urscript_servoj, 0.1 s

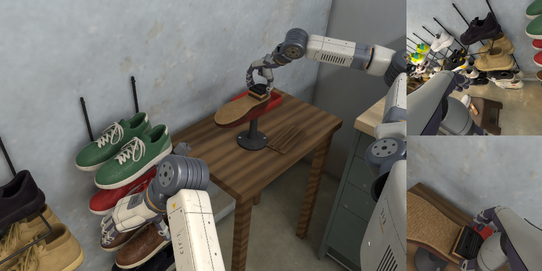R joints 56 114 -51 99 83 -62 35, 376 -674 237, 2 -1 -100, 76 -65 2, 63, tips 15 8 124, 24 86 126, 6 86 125, -10 40 66, -21 39 59. L joints 92 14 -68 84 55 -97 61, 625 4 267, 0 0 -100, -100 0 0, 96, tips 15 12 123, 21 -106 124, 4 -106 125, -13 -107 122, -28 -104 102. Torso joints 597. Base. Camera 424 472 917, 10 -78 -62, -99 -13 -1
servoj([0.9858, 1.9918, -0.8979, 1.7322, 1.4543, -1.0899, 0.6182]) # right
rq_move(87) # right
set_thumb([0.015, 0.008, 0.124]) # right
set_index([0.024, 0.086, 0.126]) # right
set_middle([0.006, 0.086, 0.125]) # right
set_ring([-0.010, 0.040, 0.066]) # right
set_little([-0.021, 0.039, 0.059]) # right
servoj([1.6059, 0.2477, -1.1787, 1.4730, 0.9577, -1.7002, 1.0661]) # left
rq_move(0) # left
set_thumb([0.015, 0.012, 0.123]) # left
set_index([0.021, -0.106, 0.124]) # left
set_middle([0.004, -0.106, 0.125]) # left
set_ring([-0.013, -0.107, 0.122]) # left
set_little([-0.028, -0.104, 0.102]) # left
set_torso([0.597])
set_base([0.000, 0.000, 0.0000])

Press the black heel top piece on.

servoj([0.9742, 1.9664, -0.8439, 1.6927, 1.4666, -1.1377, 0.5727]) # right
set_thumb([0.015, 0.007, 0.124]) # right
servoj([1.6059, 0.2467, -1.1790, 1.4713, 0.9574, -1.6997, 1.0656]) # left
